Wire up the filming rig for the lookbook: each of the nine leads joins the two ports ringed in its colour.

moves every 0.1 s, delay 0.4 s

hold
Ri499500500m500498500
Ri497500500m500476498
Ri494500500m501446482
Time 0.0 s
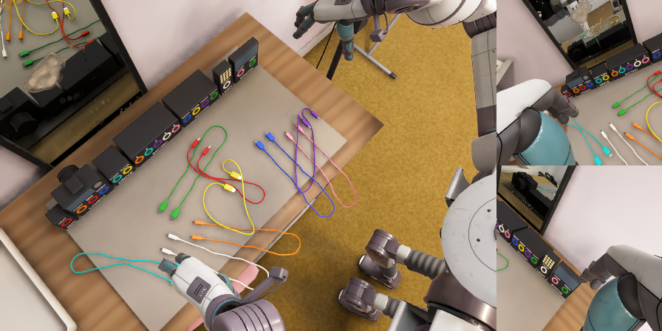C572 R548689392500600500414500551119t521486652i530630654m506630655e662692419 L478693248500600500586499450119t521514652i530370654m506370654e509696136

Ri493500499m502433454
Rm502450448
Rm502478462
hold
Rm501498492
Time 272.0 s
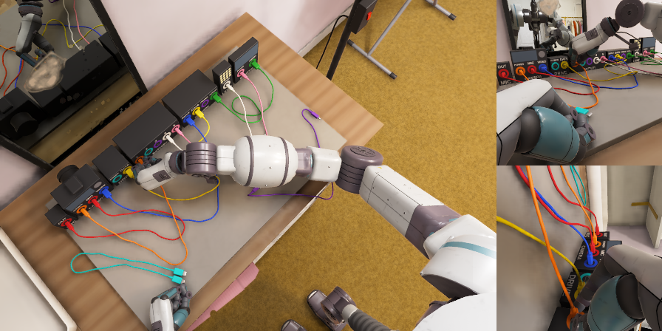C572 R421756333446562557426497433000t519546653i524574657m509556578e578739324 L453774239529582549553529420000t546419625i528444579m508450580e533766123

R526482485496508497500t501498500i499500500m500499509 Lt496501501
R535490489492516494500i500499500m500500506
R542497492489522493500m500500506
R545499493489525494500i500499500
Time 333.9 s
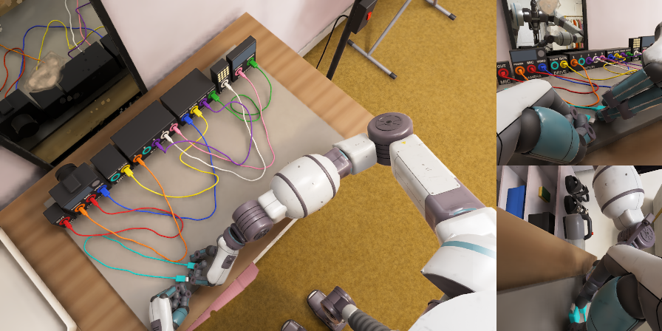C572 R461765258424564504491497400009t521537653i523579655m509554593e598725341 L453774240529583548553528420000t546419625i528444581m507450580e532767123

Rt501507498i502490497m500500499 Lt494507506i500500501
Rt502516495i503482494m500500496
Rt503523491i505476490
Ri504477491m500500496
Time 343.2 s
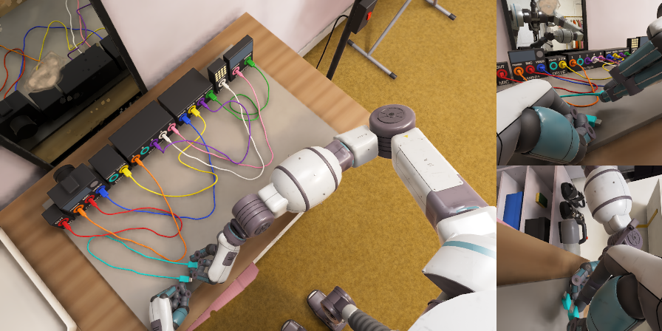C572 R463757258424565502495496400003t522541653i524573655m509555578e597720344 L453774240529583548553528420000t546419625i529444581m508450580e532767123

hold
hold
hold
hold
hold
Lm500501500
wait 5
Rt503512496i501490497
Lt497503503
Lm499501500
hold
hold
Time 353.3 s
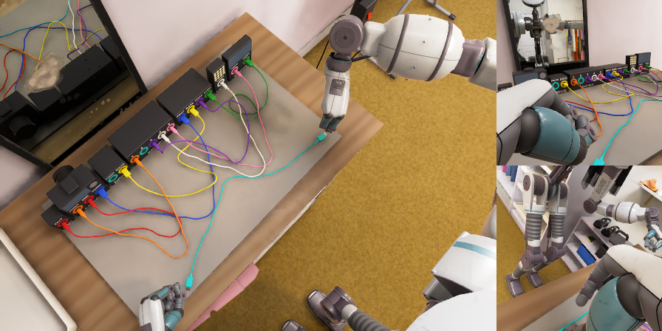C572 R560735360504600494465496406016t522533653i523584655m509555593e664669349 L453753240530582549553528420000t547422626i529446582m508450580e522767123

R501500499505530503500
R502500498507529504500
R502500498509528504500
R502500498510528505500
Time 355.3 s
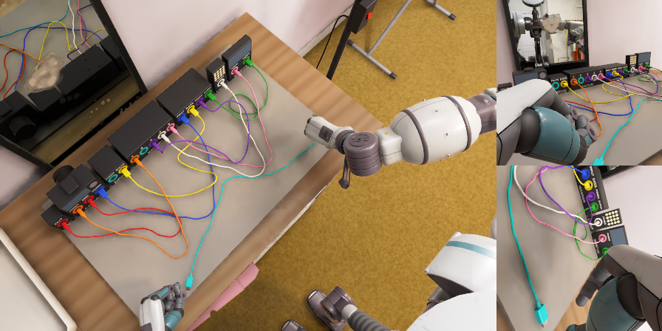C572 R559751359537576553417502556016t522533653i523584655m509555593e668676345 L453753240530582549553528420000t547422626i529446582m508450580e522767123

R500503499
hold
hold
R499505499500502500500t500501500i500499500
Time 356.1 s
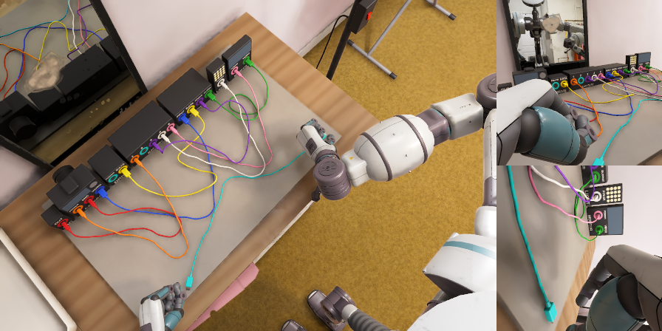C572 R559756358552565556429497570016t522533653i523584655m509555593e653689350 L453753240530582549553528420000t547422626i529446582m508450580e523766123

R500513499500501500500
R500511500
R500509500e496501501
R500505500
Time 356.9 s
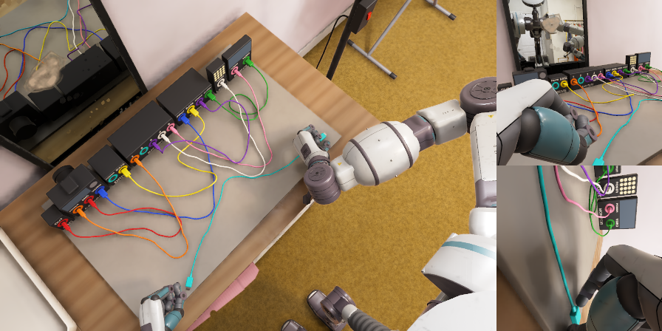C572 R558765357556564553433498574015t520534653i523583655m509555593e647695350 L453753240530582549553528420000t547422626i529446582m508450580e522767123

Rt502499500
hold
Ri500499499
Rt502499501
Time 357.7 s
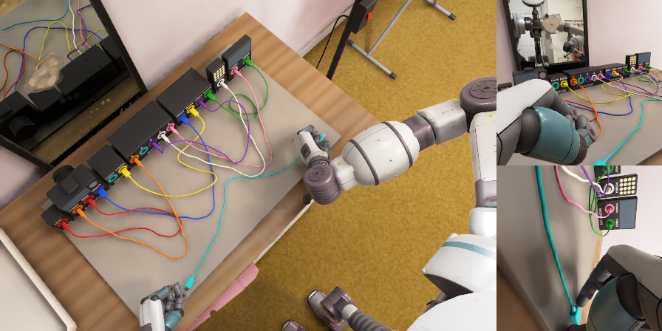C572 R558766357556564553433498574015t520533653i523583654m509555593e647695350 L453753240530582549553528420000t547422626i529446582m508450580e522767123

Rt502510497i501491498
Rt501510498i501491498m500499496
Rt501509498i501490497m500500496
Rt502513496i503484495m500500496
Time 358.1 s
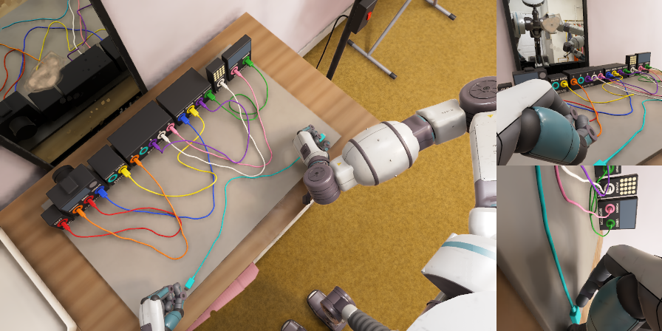C572 R558766357556564553433498574012t521535653i523581654m509555592e647695350 L453753240530582549553528420000t547422626i529446582m508450580e522767123

Rt502514495i503482494m500500496
Rt502515495i503481494m500500496
Rm500500496
Rm500500496
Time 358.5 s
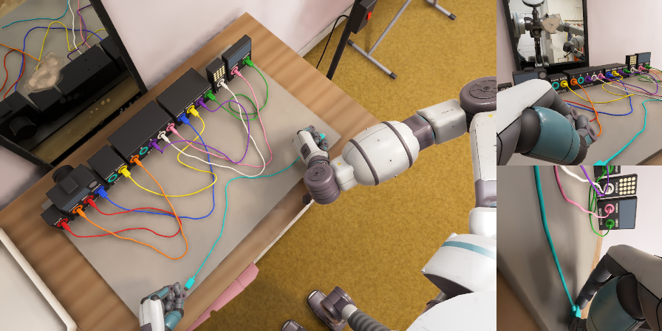C572 R558766357556564553433497574002t522544651i524577653m509555586e647695350 L453753240530582549553528420000t547422626i529446582m508450580e522767123

Rt501515495i503481494m500500497
Rt502516495m500501497
hold
hold
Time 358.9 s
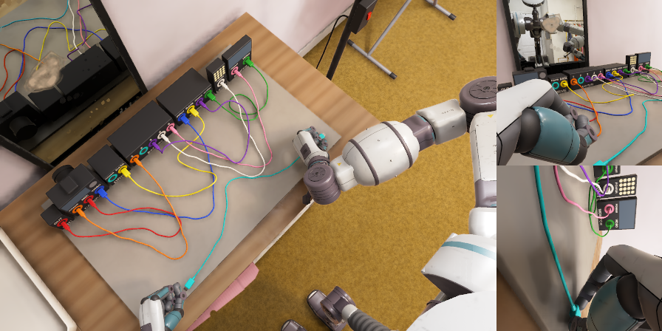C572 R558765357556564553433497574001t522544651i524576653m509555581e647695350 L453753240530582549553528420000t547422626i529446582m508450580e522767123

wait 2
R501501501
R501496502
R502489503
R503485506t502515496i503484495
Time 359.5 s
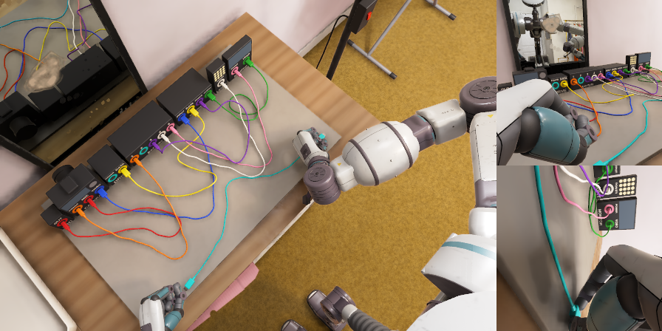C572 R558765357556564553433497574001t522544651i524576654m509556579e647695350 L453753240530582549553528420000t547422626i529446582m508450580e522767123

R505486510t501508498i501490497
R510489519500498500500t501505499i501493498
R515492529500496500500
R518495536500496500500t501507498i501492498
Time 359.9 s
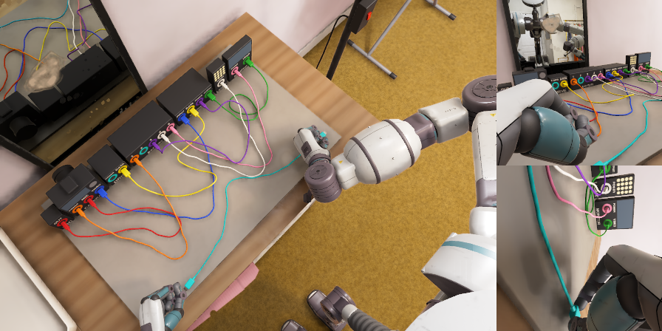C572 R559762359556564553433498574002t522543651i524575654m509556578e649693350 L453753240530582549553528420000t547422626i529446582m508450580e522767123

R520496538500496500500
R519497537500496500500t501510497i502490497
R517497534500496500500t501512496i502488496
R513498526500496501500t501515495i502485495
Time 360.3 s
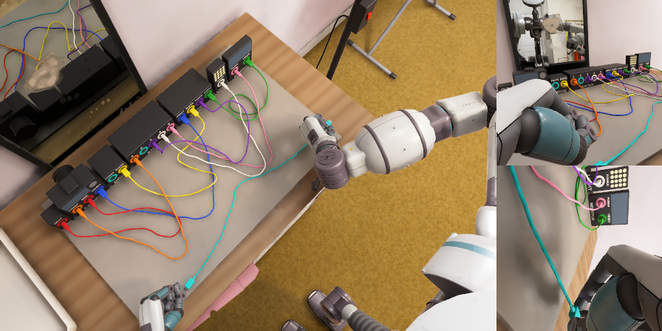C572 R564758370554564555430498571003t522542652i524576654m509556578e659685348 L453753240530582549553528420000t547422626i529446582m508450580e522767123

R509499517t502517494i503483494
R505499508t502519494i503481494
Rt501512496i502487496
R500500500t501506498i501494498
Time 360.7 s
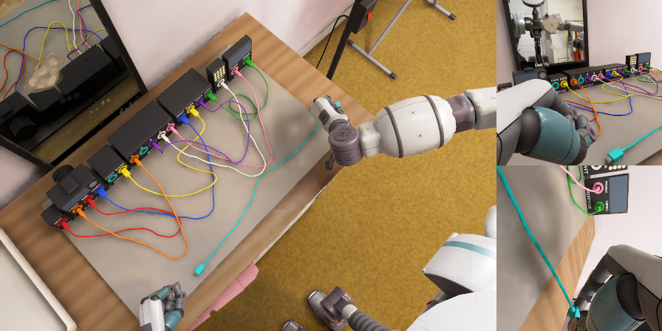C572 R572757384551564558426498568002t522543652i524575654m509556578e670677344 L453753240530582549553528420000t547422626i529446582m508450580e522767123

hold
R499500500500499500500
R496497501498497500500i501493498
R491493501496495501500
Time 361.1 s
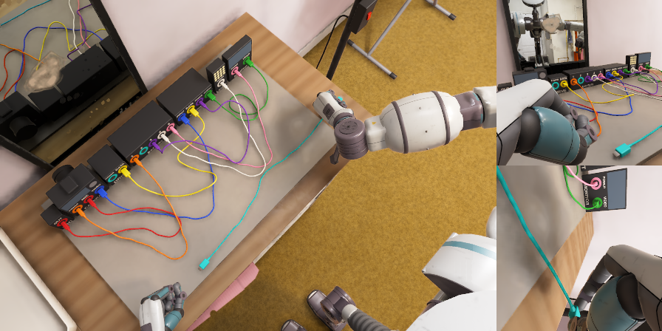C572 R573757386550564558426498567002t522543652i524575654m509556578e671676343 L453753240530582549553528420000t547422626i529446582m508450580e522767123

R482490502493491503500
R473488504490487504500
R465484506486482506500t501508498i501492498e504484499
R459481507483479507500t501511497i501489497
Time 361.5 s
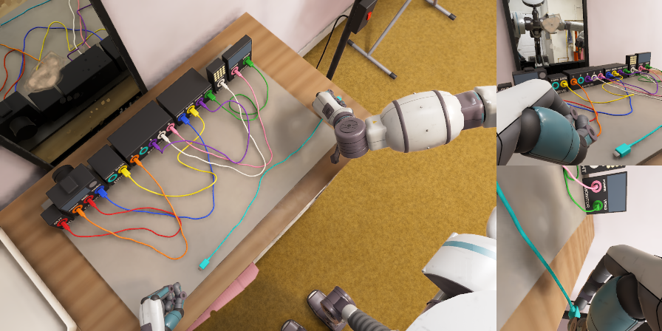C572 R571755387548566558423499564003t522542652i524576654m509556578e672675343 L453753240530582549553528420000t547422626i529446582m508450580e522767123

R455480506483477507500t502513496i502487496
R453481504484477507500t502515495i503485495
R451481500486477507500t502517494i503483494
R451484495489478506500t502519493i503481493
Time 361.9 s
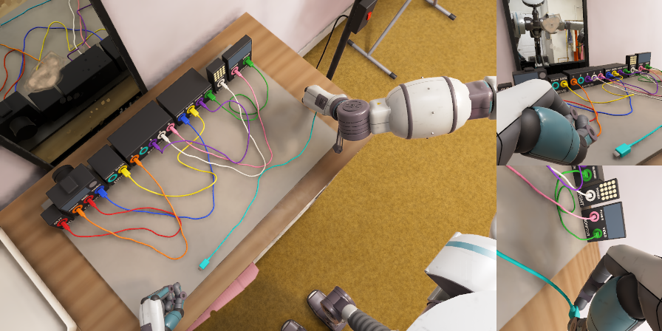C572 R556750389529579554410504543002t522543652i524576654m509556578e673669343 L453753240530582549553528420000t547422626i529446582m508450580e522767123

R450488488493479505500t502519494
R449490483496480505500e470503515
R448493476499481504500
R448494471502482503500
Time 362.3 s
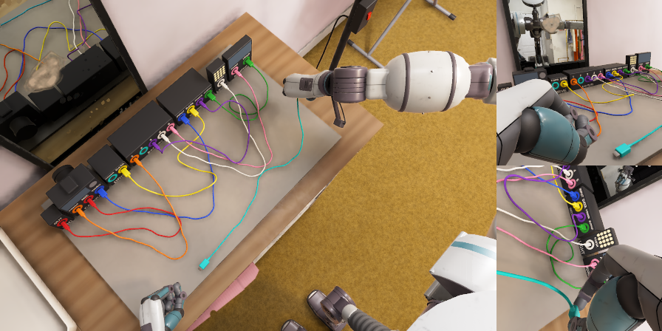C572 R534743388506590542401501511002t522543652i524575654m509556578e667669347 L453753240530582549553528420000t547422626i529446582m508450580e522767123

R448498466504482503500
R447498465506483503500
R448500463507484502500e458511512
R448500463508484503500t502516495i502483495e457509510
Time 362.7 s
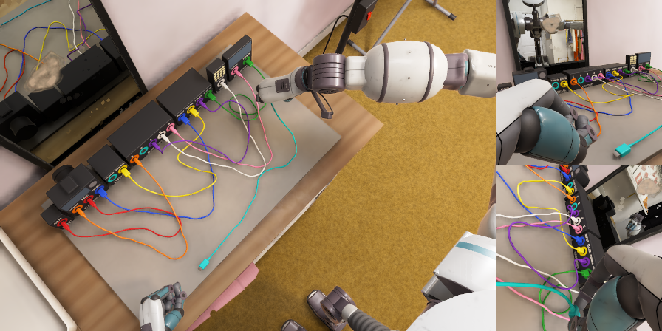C572 R512739378489591540402496482001t522544652i524575654m509556578e654672353 L453753240530582549553528420000t547422626i529446582m508450580e522767123

R448502463508485504500t503518494i503482494e456512508
R449505463507486504500t502515495i502484495e455514506
R450509462507487504500t503518494i503482494e455518503
R450507463508489505500t503519493i503481493e455519500 L500500500
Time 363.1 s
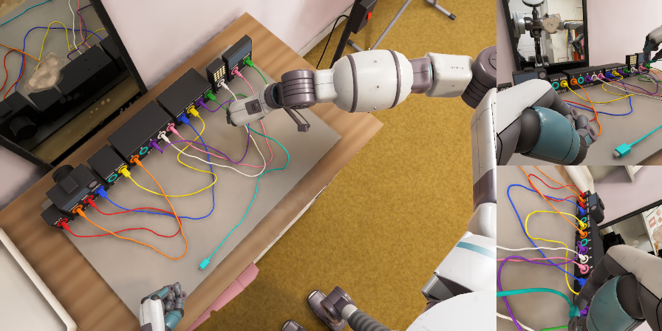C572 R488739363476586545409496458001t522544652i524575654m509556578e636677358 L453753240530582549553528420000t547422626i529446582m508450580e522767123

R451511462508490506500t503520493i504479493e455523497 L500507501500500498500
R451513462508491507500e456526494 L499515501501499497500
R451514462508491507500e456528491 L499524502501499496500
R453514465508492507500e457528488 L499531503501498496500
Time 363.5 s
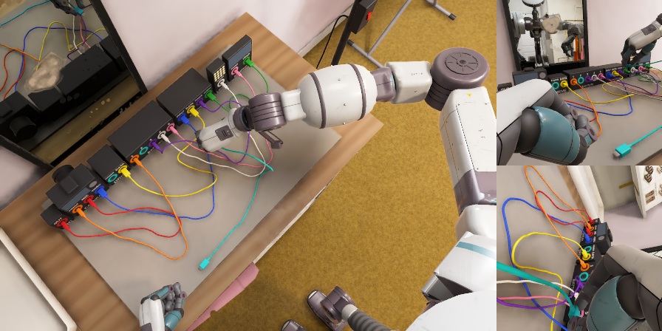C572 R465741347462579548419497441001t522544652i524575654m509556578e616684360 L453753240530582549553528420000t547422626i529446582m508450580e522767123

R458516477506494506500e465522489 L499533502501499497500
R465516492504496505500 L500531501
R474517506 L501525500
R482518513 L501519500500499500500
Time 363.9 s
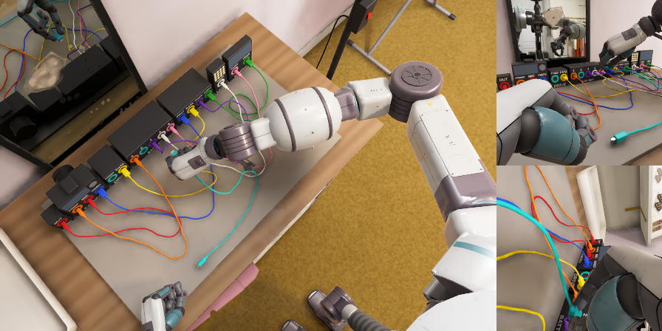C572 R443747332449569551428498431001t522544652i525575655m509556578e596695357 L452762241534580550556526421000t547422626i529446582m508450580e527767124

R488515514 L500514500
R493513509t503518494i501482493 L500512500
R497508505t503515495i501485494 L501513499
R498504502t502508498i500492498
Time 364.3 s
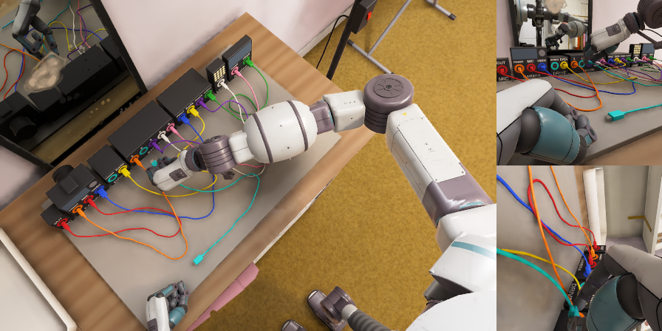C572 R431754332444565552430497428001t522543652i525575655m509556578e586699353 L452773241534579551556526422000t547422626i529446582m508450580e531768124

Lm500501501
R498500500i501492498 Lm500502501
hold
hold
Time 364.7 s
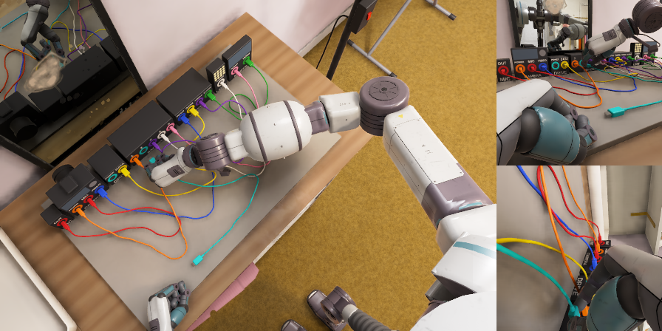C572 R429757334444565551430497428002t523543652i524575654m509556578e584700353 L452774241532580551556528422000t547422626i529446582m508449580e532767124

R498499500 Lm500503500
R497499500
hold
Lm500503500
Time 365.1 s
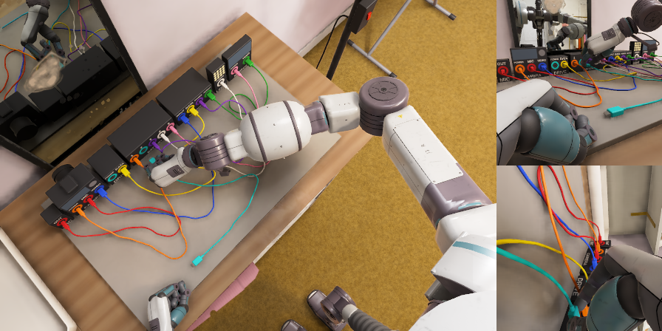C572 R429757334444565551430497428002t523543652i524576655m509556578e584700353 L452774241531581550555527421000t547422626i529446582m508449580e531767124

L501512499
hold
hold
Lm500503499
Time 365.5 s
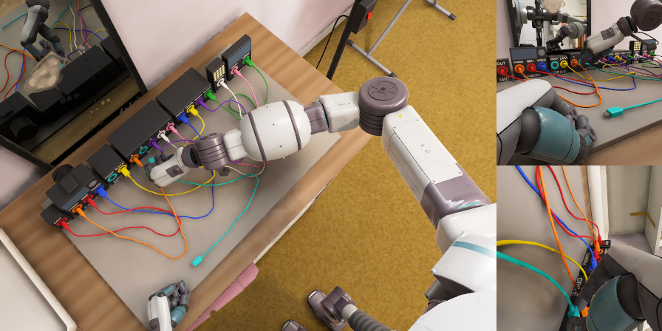C572 R429757334444565552430497428002t523543652i524576655m509556578e584700353 L452774242532581550555527421000t547422626i529446582m508450580e531767124

hold
hold
hold
hold
hold
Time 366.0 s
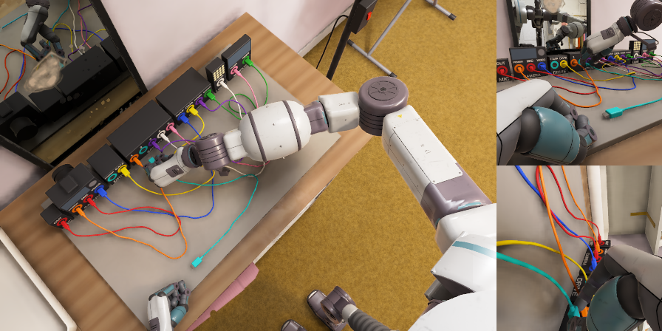C572 R429757334444565552430497428002t523543652i524576655m509556578e584700353 L452774242532581550555527421000t547422626i529446582m508450580e531767124

hold
hold
hold
hold
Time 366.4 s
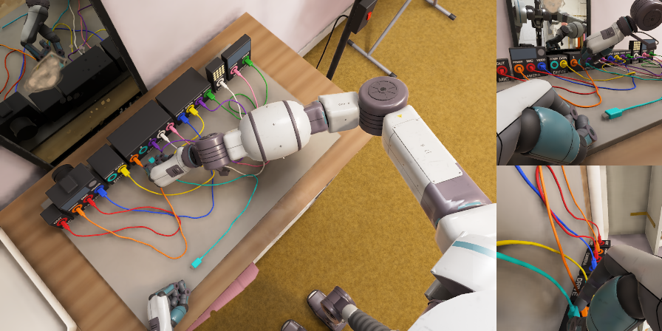C572 R429757334444565552430497428002t523543652i524576655m509556578e584700353 L452774242532581550555527421000t547422626i529446582m508450580e531767124

Lm500502498
hold
hold
hold
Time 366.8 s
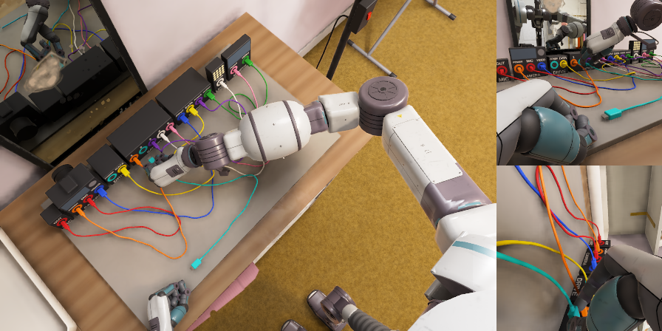C572 R429757334444565552430497428002t523543652i524576655m509556578e584700353 L452774242532581550555527421000t547422626i529446582m508450580e531767124

hold
hold
Rt500509498
hold
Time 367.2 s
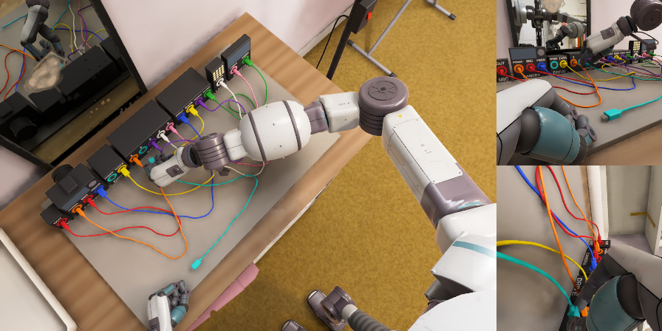C572 R429757334444565552430497428002t523543652i524576655m509556578e584700353 L452774242532581550555527421000t547422626i529446582m508450580e531767124

hold
hold
hold
hold
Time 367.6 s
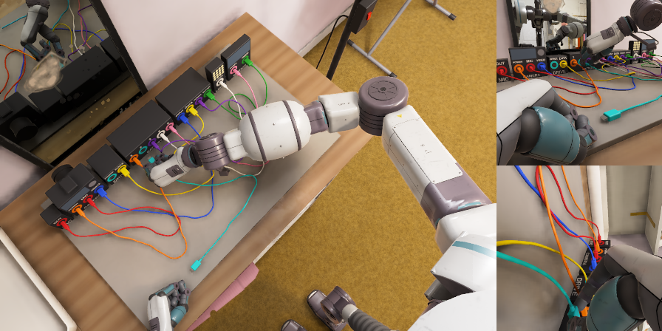C572 R429757334444565552430497428002t522543653i524576655m509556578e584700353 L452774242532581550555527421000t547422626i529446582m508450580e531767124

hold
hold
hold
hold
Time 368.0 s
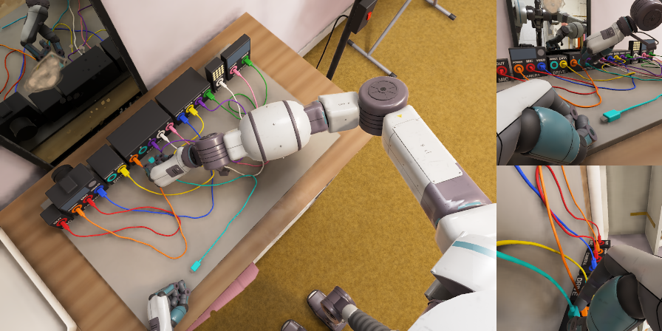C572 R429757334444565552430497428002t522543653i524576655m509556578e584700353 L452774242532581550555527421000t547422626i529446582m508450580e531767124

hold
hold
hold
hold
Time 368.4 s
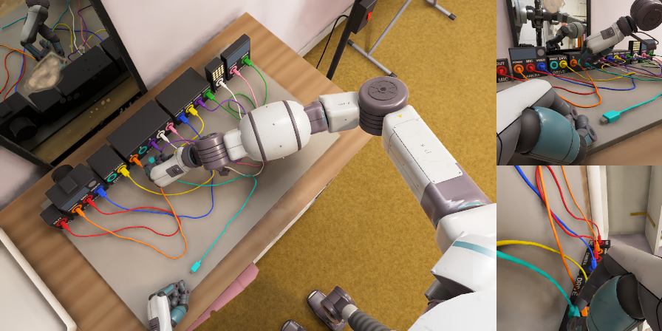C572 R429757334444565552430497428002t522543653i524576655m509556578e584700353 L452774242532581550555527421000t547422626i529446582m508450580e531767124

hold
hold
hold
hold
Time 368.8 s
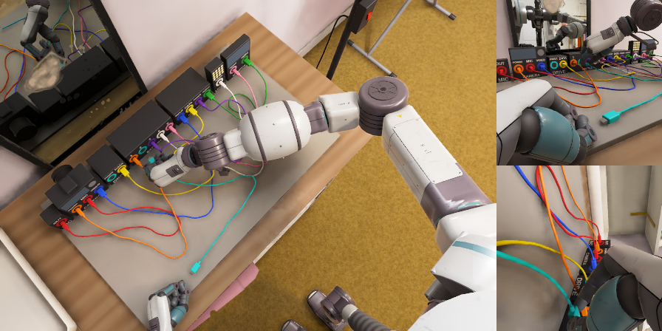C572 R429757334444565552430497428002t522543653i524576655m509556578e584700353 L452774242532581550555527421000t547422626i529446582m508450580e531767124

Lm500502498
hold
hold
hold
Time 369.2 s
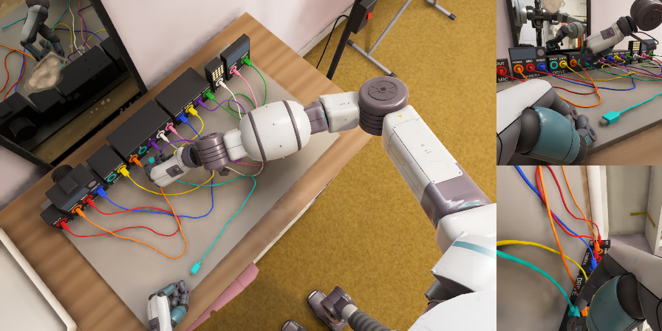C572 R429757334444565552430497428002t522543653i524576655m509556578e584700353 L452774242532581550555527421000t547422626i529446582m508450580e531767124

hold
hold
hold
hold
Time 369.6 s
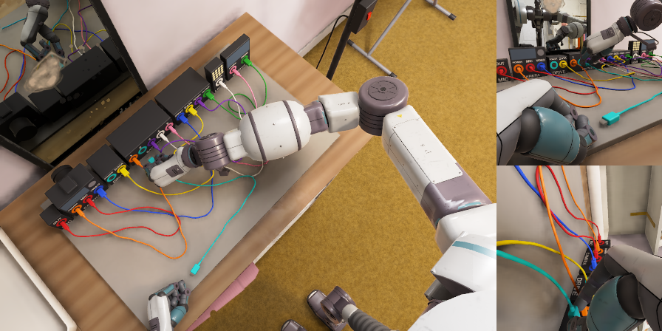C572 R429757334444565552430497428002t522543653i524576655m509556578e584700353 L452774242532581550555527421000t547422626i529446582m508450580e531767124

hold
hold
hold
hold
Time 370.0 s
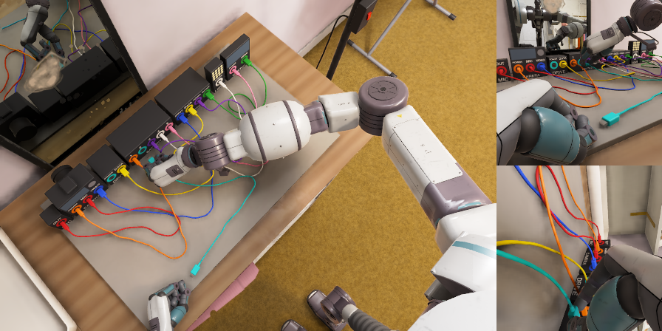C572 R429757334444565552430497428002t522543653i524576655m509556578e584700353 L452774242532581550555527421000t547422626i529446582m508450580e531767124

hold
hold
hold
hold
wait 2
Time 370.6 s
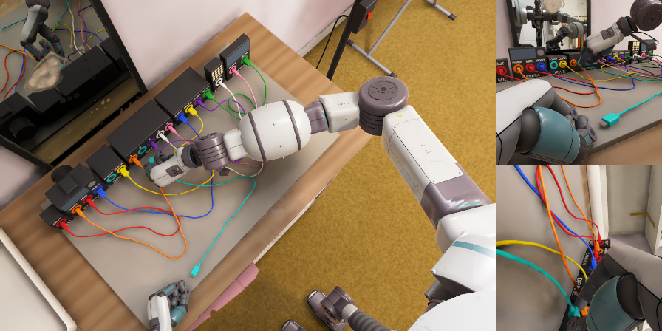C572 R429757334444565552430497428002t522543653i524576655m509556578e584700353 L452774242532581550555527421000t547422626i529446582m508450580e531767124

hold
hold
hold
Lm501501498
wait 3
Lm500502498
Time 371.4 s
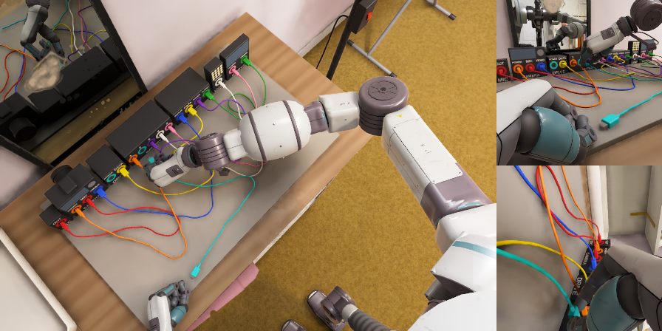C572 R429757334444565552430497428002t522543653i524576655m509556578e584700353 L452774242532581550555527421000t547422626i529446582m508450580e531767124

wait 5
L501505498e504502504
Rt499509497 L500497499e502502504
L500484500m500502498e497500503
L500473500e492499502
L500476500m500499502
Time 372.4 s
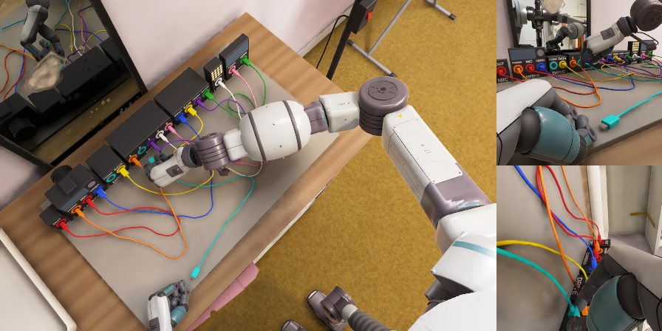C572 R429757334444565552430497428002t522543653i524576655m509556578e584700353 L452774242532581550555527421000t547422626i529446582m508450580e531768124

L499488501500499499500
L499507502
L500523501
L501526500m500499500
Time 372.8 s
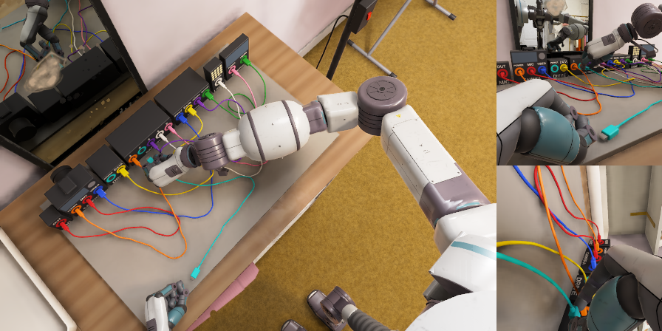C572 R428757334444565552430497428002t521543652i524576655m509556578e584700353 L452766241534579551557526422000t547422626i529446582m508452578e528768125

Rt502509497 L500521499
L500516499
L501513500e507501503
L501513500
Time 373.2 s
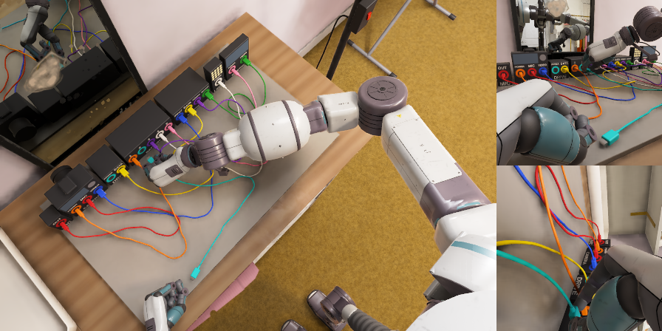C572 R428757334444565552430497428002t520543652i524576655m509556578e584700353 L452770242534579551557525422000t547422626i529446582m508451580e530768125

hold
Lm500502501
hold
hold
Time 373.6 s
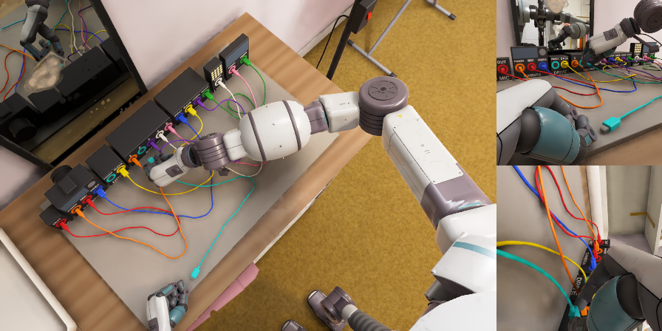C572 R429756334444565552430497428002t521543652i524576655m509556578e584700353 L452774242532580551557527422000t547422626i529446582m507449580e532768125

hold
Lm500502500
L501512499
Lm500503500
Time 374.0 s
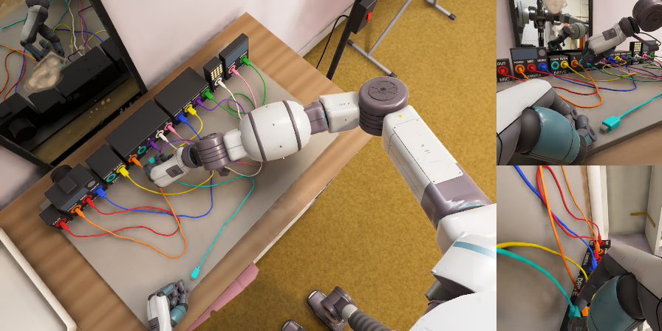C572 R429757334444565552430497428002t521543652i524576655m509556578e584700353 L452774242531580551556527422000t547422626i529446582m507449580e532768125

hold
hold
Lm501503500
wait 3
Lm500502499
hold
